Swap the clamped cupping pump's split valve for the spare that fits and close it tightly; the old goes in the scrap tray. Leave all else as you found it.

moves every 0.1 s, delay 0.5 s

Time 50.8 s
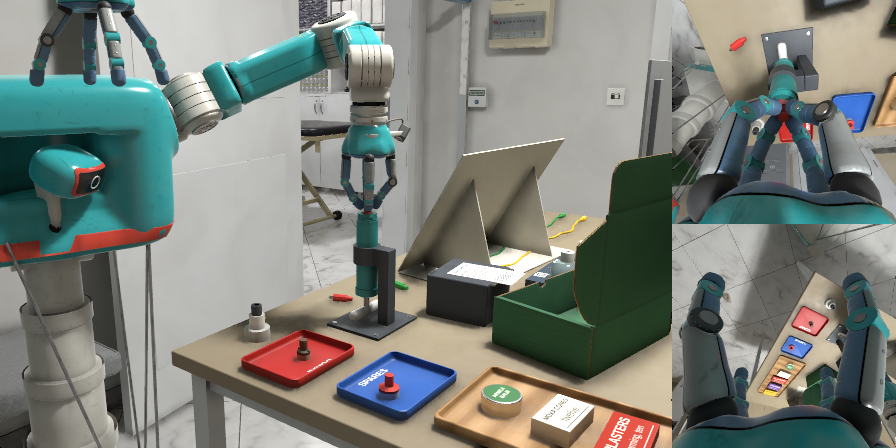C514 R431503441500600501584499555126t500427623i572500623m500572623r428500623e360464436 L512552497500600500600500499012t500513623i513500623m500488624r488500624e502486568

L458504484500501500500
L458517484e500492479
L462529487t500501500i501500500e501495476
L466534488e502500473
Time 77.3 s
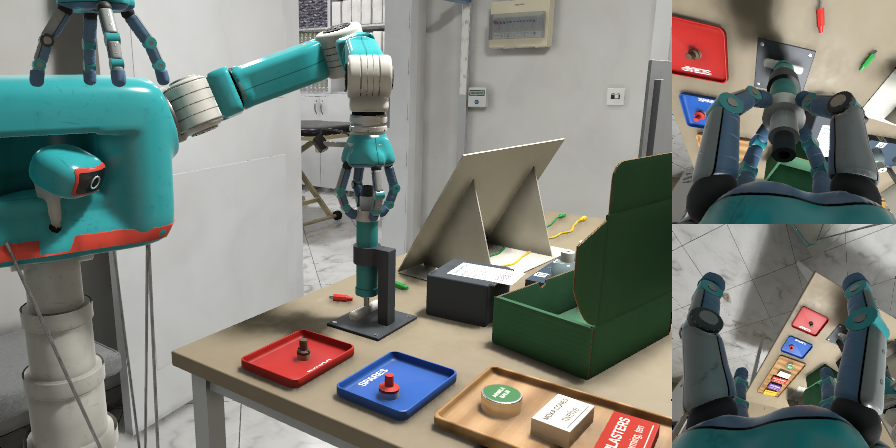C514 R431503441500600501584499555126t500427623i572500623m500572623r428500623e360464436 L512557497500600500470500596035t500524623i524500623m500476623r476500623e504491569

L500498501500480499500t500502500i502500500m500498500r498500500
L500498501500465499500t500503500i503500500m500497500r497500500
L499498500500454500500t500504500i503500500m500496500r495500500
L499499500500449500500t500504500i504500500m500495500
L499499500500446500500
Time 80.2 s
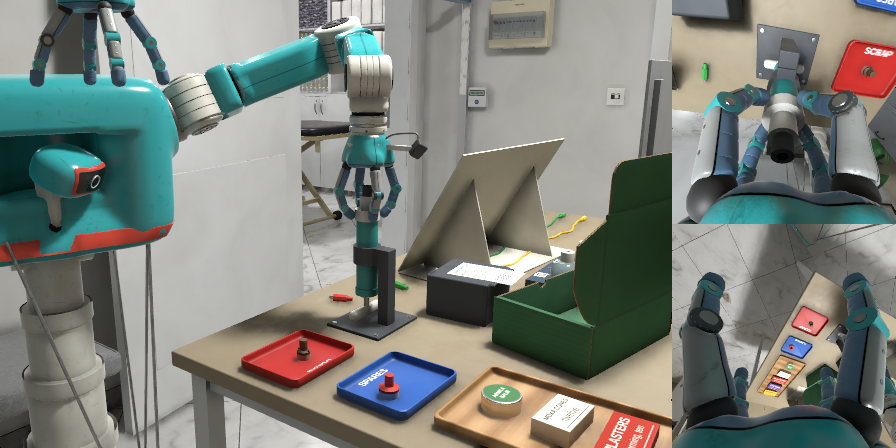C514 R431503441500600501584499555126t500427623i572500623m500572623r428500623e360464436 L512557497500600500522500402038t500525624i526500624m500473624r474500623e503488568

L500498501500550500500t500473484i464500476m500538475r536500476
L500498501500550500500t500472483i462500473m500539472r538500474
L500497501500549500500t500471481i460500470m500541469r540500471
L500497500500545501500t500468478i458500465m500544464r542500466
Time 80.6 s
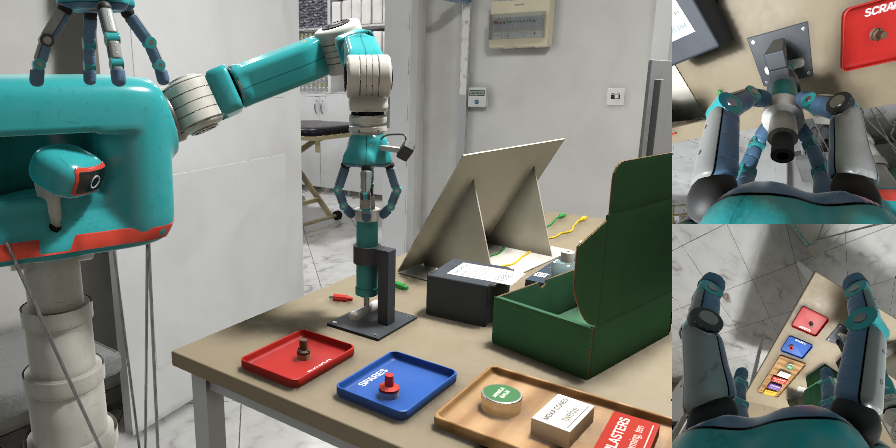C514 R431503441500600501584499555126t500427623i572500623m500572623r428500623e360464436 L512557497500600500462500408034t500523623i523500623m500476623r476500623e503489568

L500497500500540501500t500467477i457500464m500544463r543500464e500498499
L500497500500532500500t500468477
L500497500500524500500
L501497500500520500500
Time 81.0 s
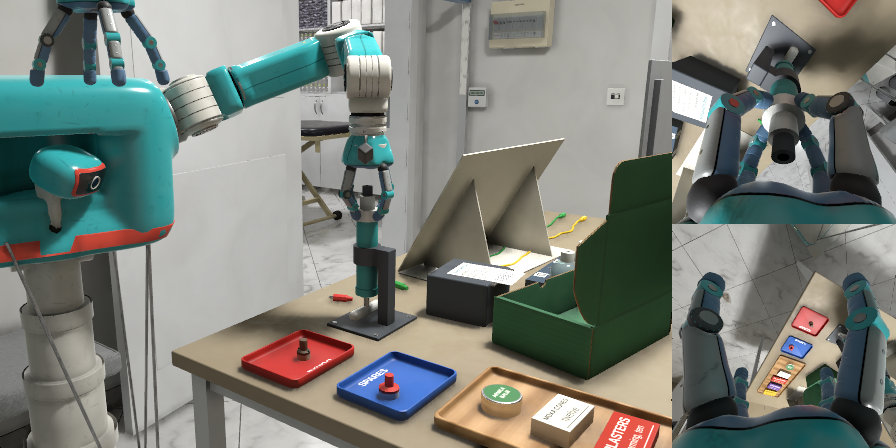C514 R431503441500600501584499555126t500427623i572500623m500572623r428500623e360464437 L512557497500600500409500459033t500523623i523500623m500476623r476500622e504490568

L501497500499519500500
L501497500499519500500
L501497500500519500500
L501497500500520500500
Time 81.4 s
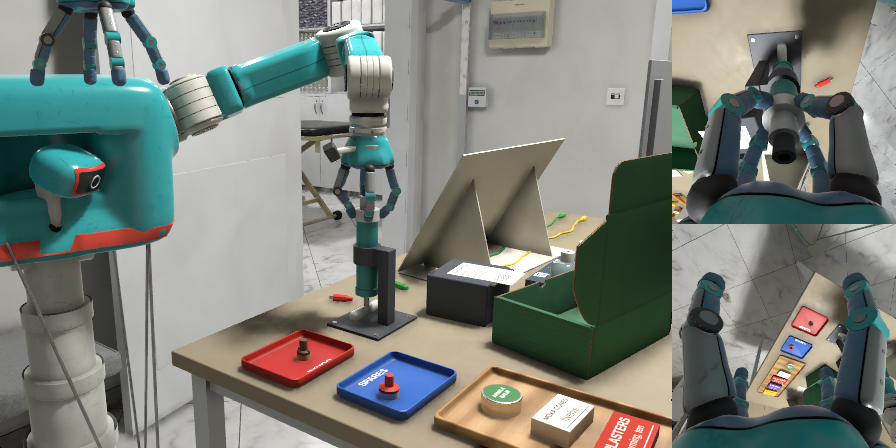C514 R431503441500600501584499555126t500427623i572500623m500572623r428500623e360464436 L512557497499600501400499507033t500522622i523500622m500476623r476500622e504490568

L501497500500519500500
L501497500500514499500
L500497500500509499500
L501496500500508500500
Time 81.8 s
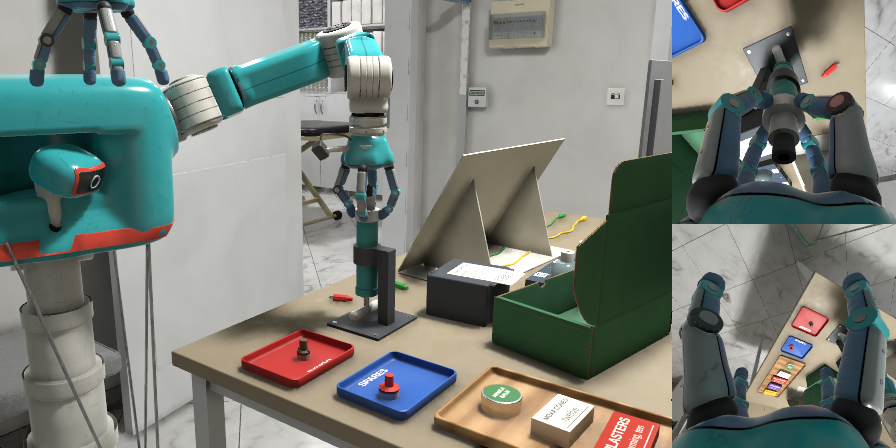C514 R431503441500600501584499555126t500427623i572500623m500572623r428500623e360464436 L512557497499600500407499536033t500522622i523500622m500476623r477500622e504491568

L501496500500508500500
L500497500500507500500
L500499501500499500500
hold
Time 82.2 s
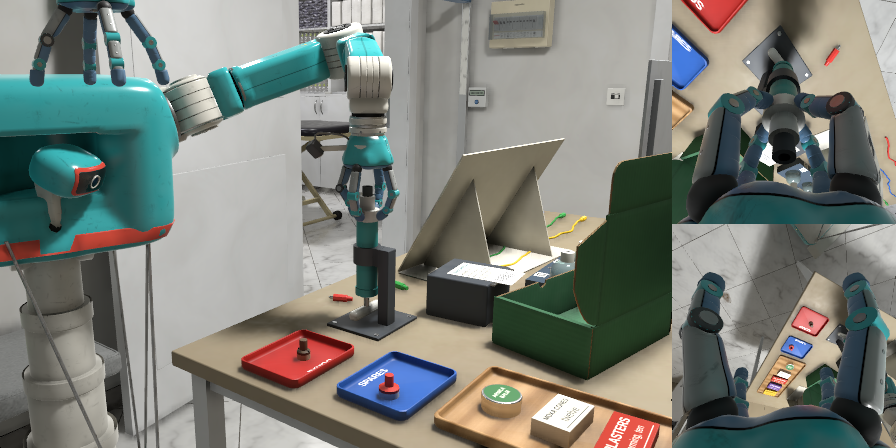C514 R430503441500600501584499555126t500427623i572500623m500572623r428500623e360464436 L512557497500600501416500554033t500522622i523500622m500476623r477500622e504491568

hold
hold
hold
L500498501500503500500t500476486i466500478m500535478r534500478
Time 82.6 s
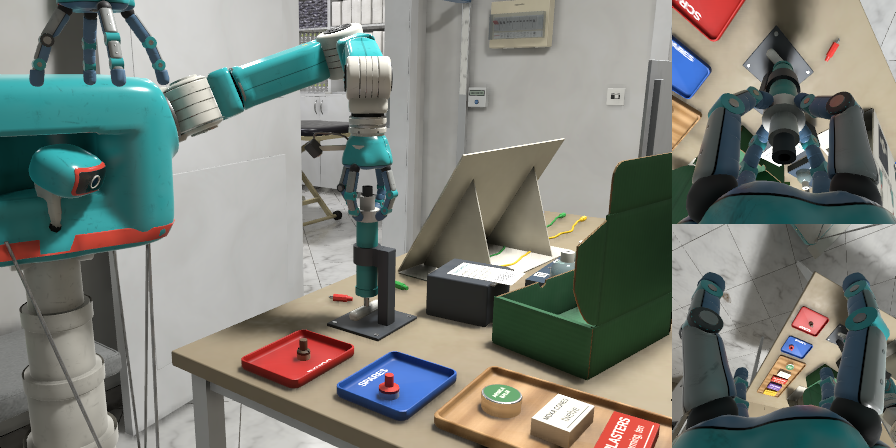C514 R431503441500600501584499555126t500427623i572500623m500572623r428500623e360464436 L512557497500600501419499559032t500522622i523500622m500476622r477500622e504491568

L500498501500504500500t500492497i488500496m500512496r511500496
L500498501500504500500t500501500i501500500m500499500r499500500
L499496501500504500500t500502500i502500500m500498500r498500500
L499491501t500503500i502500500m500497500r497500500
L499484500500501500500t500504500i504500500m500497500r496500500
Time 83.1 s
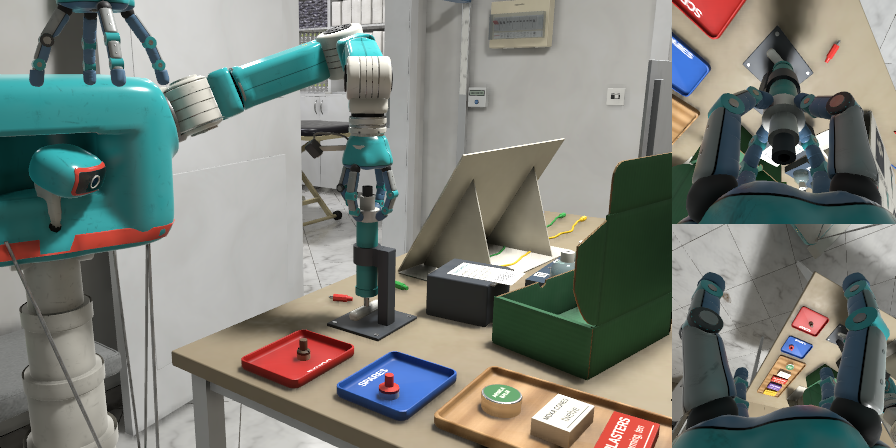C514 R430503441500600501584499555126t500427623i572500623m500572623r428500623e360464436 L512557497500600500418499558033t500522622i523500622m500476623r477500622e504491568

L499477500500496500500t500514500i513500499m500487499r486500500
L499471502500491500500t500521500i521500499m500480499r480500500
L500463505500488500500t500519500i520500500m500481500r481500500
L500458510500486500500i513500500
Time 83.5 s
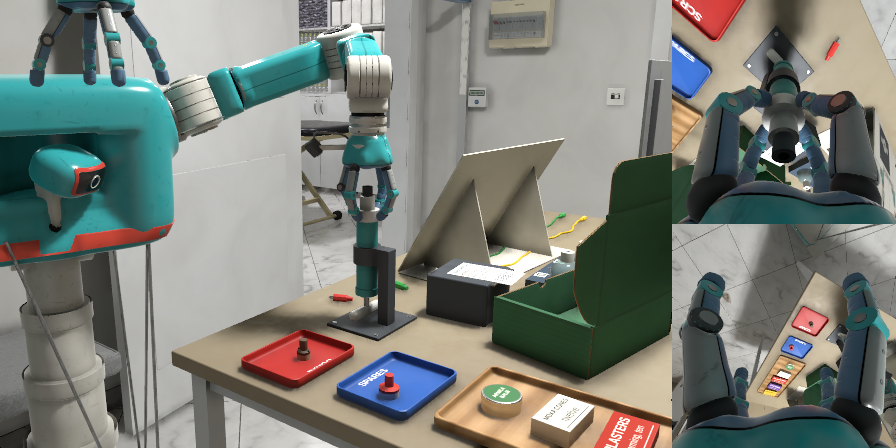C514 R431503441500600501584500555126t500427623i572500623m500572623r428500623e360464436 L512556497500600500421499561040t500526623i527500623m500473623r474500623e504491569

L499461516500484500500
L499469521500485500500
L500478520500487500500
L500485516500489500500
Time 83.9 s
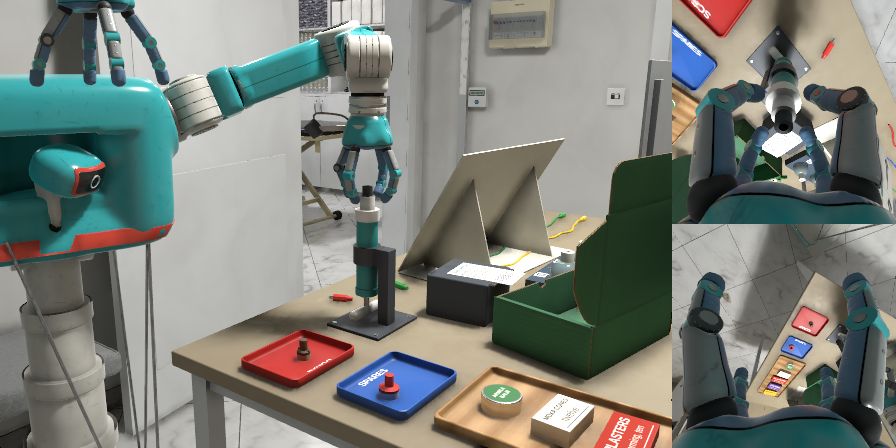C514 R431503441500600501584499555126t500427623i572500623m500572623r428500623e360464436 L512544498500600500414500552074t500545623i543500623m500457623r457500623e503489570

L500492509500494500500
hold
hold
hold
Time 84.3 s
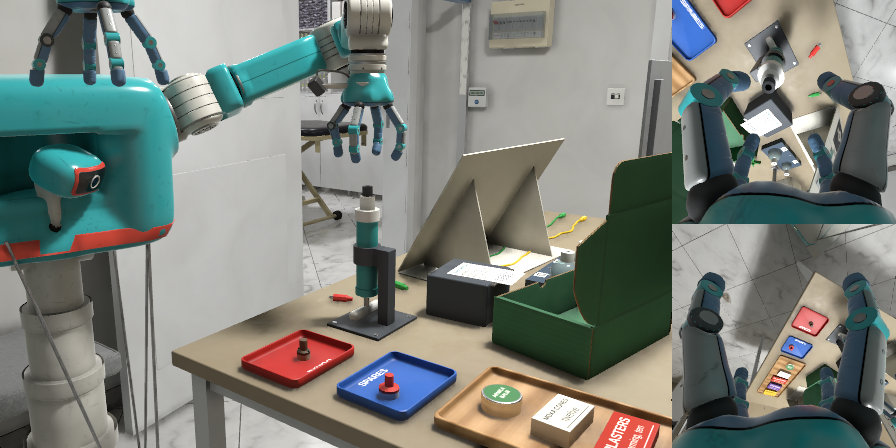C514 R431503441500600501584499555126t500427623i572500623m500572623r428500623e360464436 L512531504500600500406500533084t500549623i549500623m500451623r451500623e500488577

hold
L499499501
hold
hold
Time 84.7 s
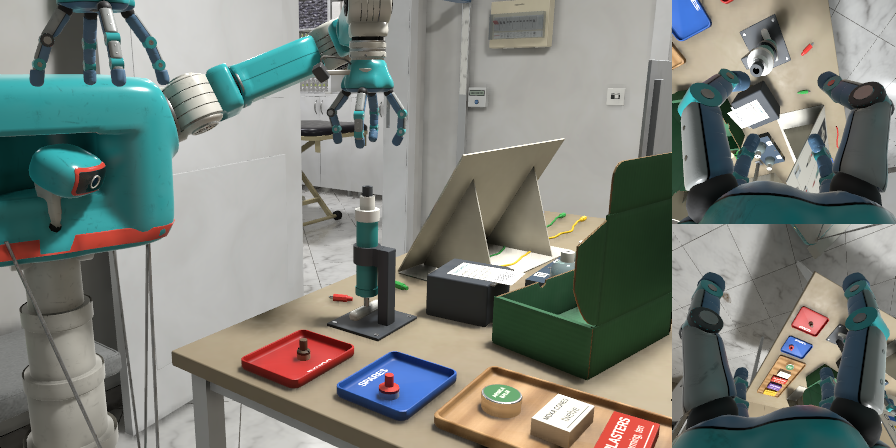C514 R431503441500600501584499555126t500427623i572500623m500572623r428500623e360464436 L513528508500600500403500526084t500549623i549500623m500451623r451500623e500488579

hold
hold
hold
hold
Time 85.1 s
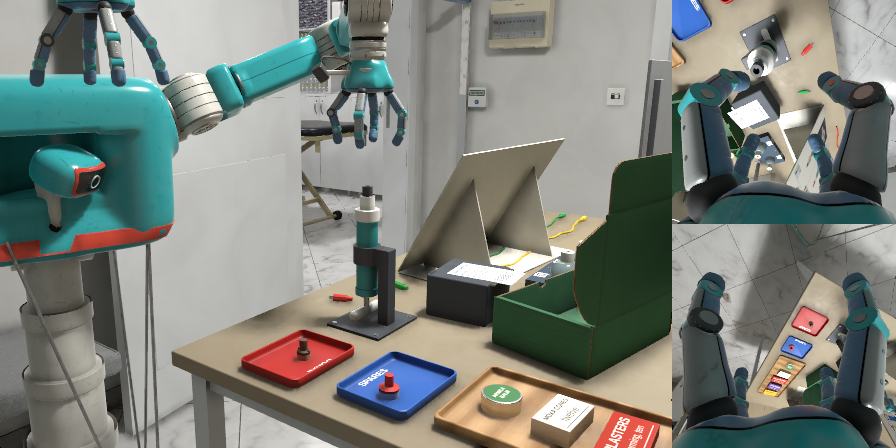C514 R431503441500600501584499555126t500427623i572500623m500572623r428500623e360464436 L513528508500600500403500526084t500549623i549500623m500451623r451500623e500488579

hold
hold
hold
hold
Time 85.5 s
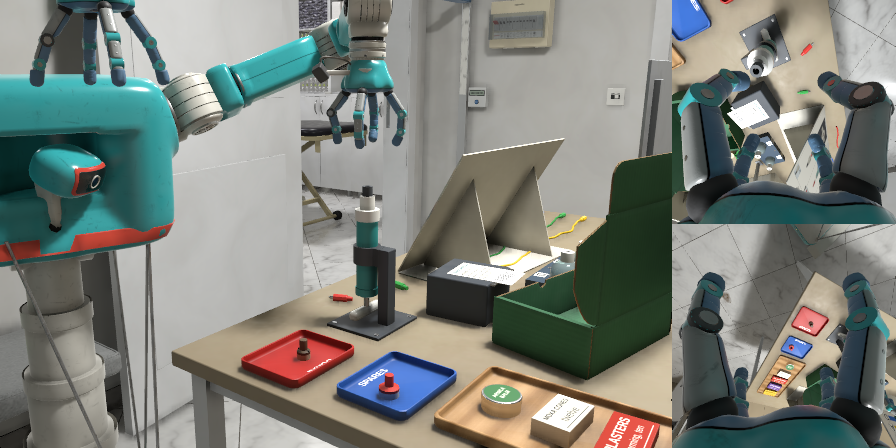C514 R431503441500600501584499555126t500427623i572500623m500572623r428500623e360464436 L513528508500600500403500526084t500549623i549500623m500451623r451500623e500488579

done
